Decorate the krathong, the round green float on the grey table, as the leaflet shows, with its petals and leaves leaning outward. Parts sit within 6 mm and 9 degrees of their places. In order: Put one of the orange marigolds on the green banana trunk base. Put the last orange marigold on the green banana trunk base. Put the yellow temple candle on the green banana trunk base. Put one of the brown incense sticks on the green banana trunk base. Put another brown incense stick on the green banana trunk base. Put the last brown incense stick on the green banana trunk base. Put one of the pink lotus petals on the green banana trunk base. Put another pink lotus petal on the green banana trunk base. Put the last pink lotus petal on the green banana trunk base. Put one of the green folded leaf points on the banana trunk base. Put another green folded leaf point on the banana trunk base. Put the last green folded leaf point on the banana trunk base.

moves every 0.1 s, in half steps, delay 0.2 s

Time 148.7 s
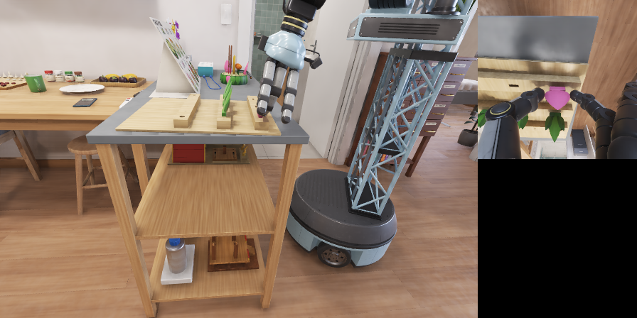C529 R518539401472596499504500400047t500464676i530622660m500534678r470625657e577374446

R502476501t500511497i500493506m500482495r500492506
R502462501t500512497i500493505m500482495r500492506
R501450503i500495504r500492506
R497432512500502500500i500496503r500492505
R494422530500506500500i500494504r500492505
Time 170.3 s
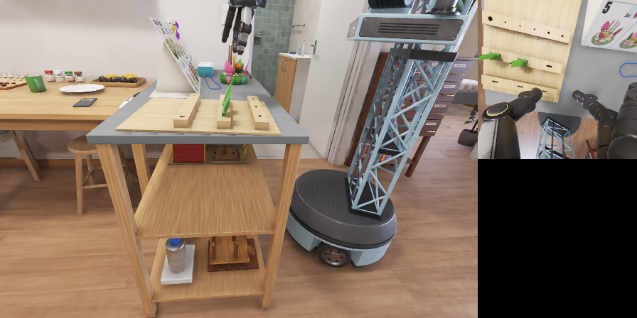C529 R500507457487599498481499598057t500459675i530625657m500539678r470625657e585354467

R494536409500510500500
R496532430
R495526453499502502500
R496520471
R497514486
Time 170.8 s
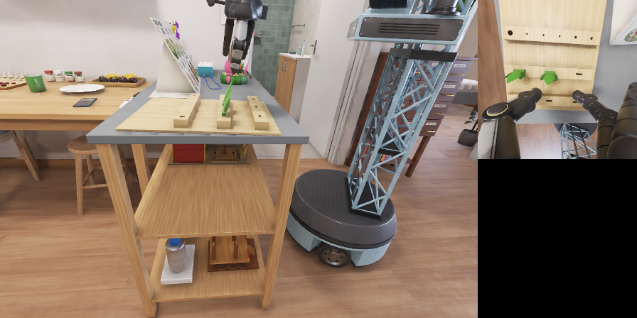C529 R498517430487599501497499600057t500459675i530625657m500539678r470625657e585366447

R498510496
R500506500
R500504500
hold
hold
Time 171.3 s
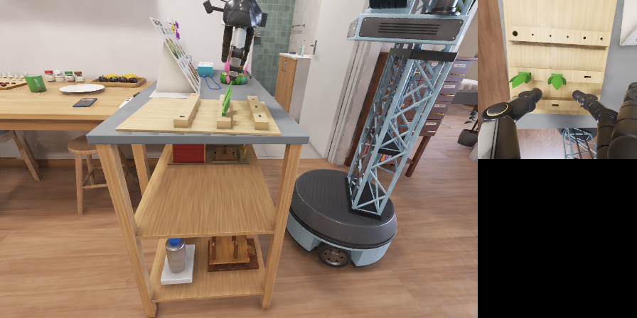C529 R497521424486599501497499600057t500459675i530625657m500539678r470625657e584370444

hold
R497512501498500499500
R493526503
R491540503
R491546503
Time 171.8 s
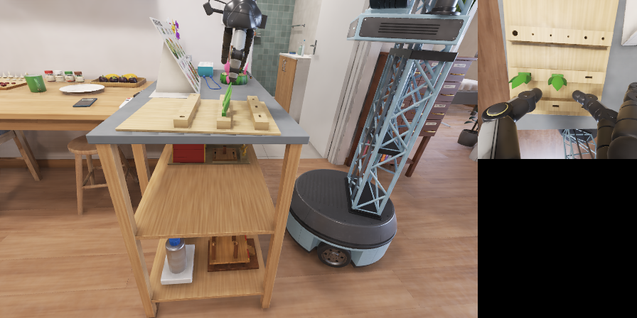C529 R497523424486599500497500600057t500459675i530625657m500539678r470625657e583370444

R492548502
R493544500t500501500m500498500
R496530499t500504500m500495500
R497516501
R499506502t500504500m500495500
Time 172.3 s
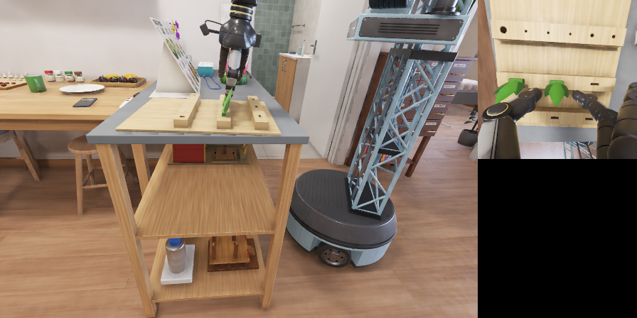C529 R494534424487599500497500600057t500459675i530625657m500539678r470625657e577377442

Rt500504500m500495500
R500500500t500504500m500495500
Rt500501500m500495500
R500498500t500503499i500499501m500494498
R500490500t500507498i500496504m500487496r500496504
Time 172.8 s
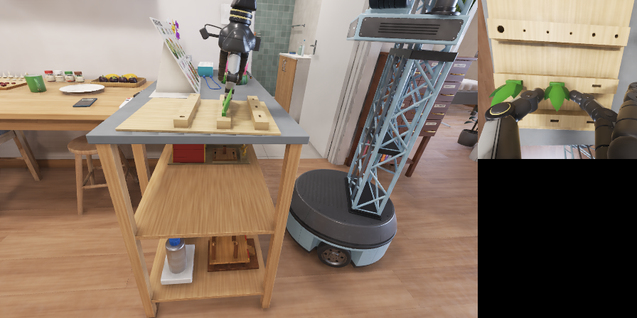C529 R494536424486599500497500600046t500464676i530625657m500532678r470625657e575379442

R500476500t500512497i500491507m500482494r500491507
R502460501i500491507m500484495r500491507
R501448503t500512497i500492506m500483495r500492506
R501430513500502500500i500492506r500492506
R503420531500506500500i500492505r500492505
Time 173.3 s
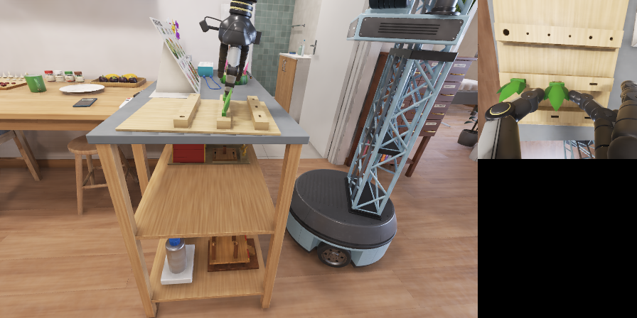C529 R494530424486599500497500600043t500464675i530616664m500530677r470616664e577376443

R507422565500516500500i500492505r500492505
R509436598500526500500i500492505r500492505
R509456619501536498500i500492505r500492505
R511470628501540498500i500492504r500492504
R512482629501542498500
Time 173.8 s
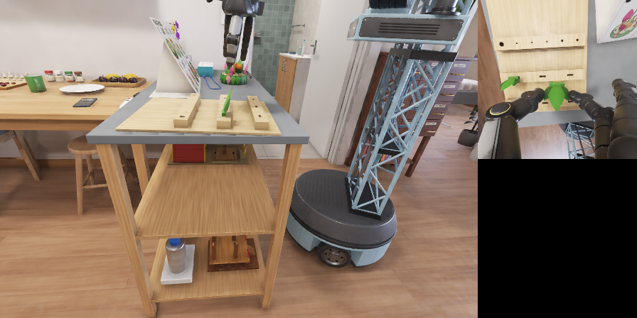C529 R495514436486599501508500600043t500464675i530606671m500530677r470606671e585363451

R513488632502544501500
R512494633502544501500i500496501r500496502
R513498632503542499500
R512502633503542499500
R513506632503542499500
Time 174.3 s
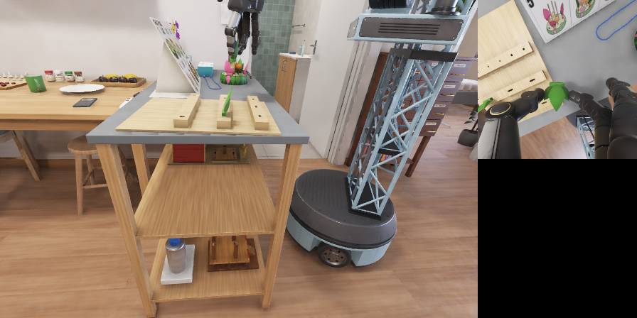C529 R499509469487599506544501590043t500464675i530597675m500530677r470598675e587356461

R513508632502542501500
R511510630502540501500
R513514632501532498500
R512516629501524498500
R512518629
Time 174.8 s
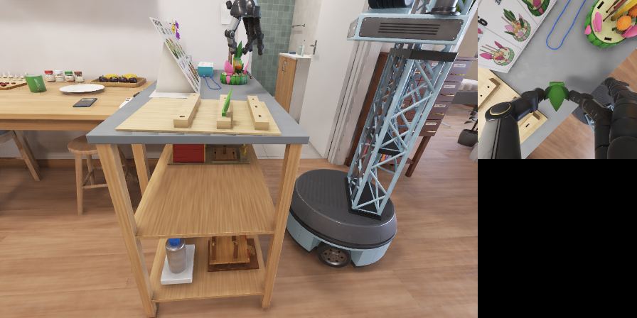C529 R503511503489599510573501568043t500465675i530594676m500530677r470595677e582355469

R514518630
R513520627
R512524619
R509524598
R508522575
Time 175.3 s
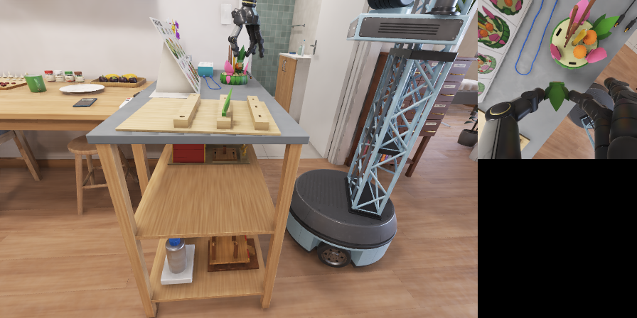C529 R507515536491599512580500560043t500465675i530594676m500530677r470595677e572356487

R506524545
R503526524
R502520508
R501510503
R500504500
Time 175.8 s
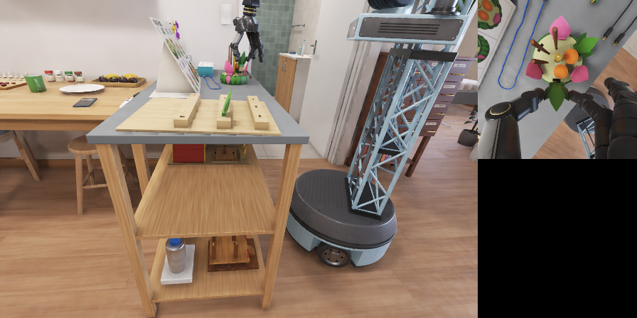C529 R509523553492599512580500560043t500465675i530594676m500530677r470595677e565359500

R501504498
hold
hold
R500500500
hold
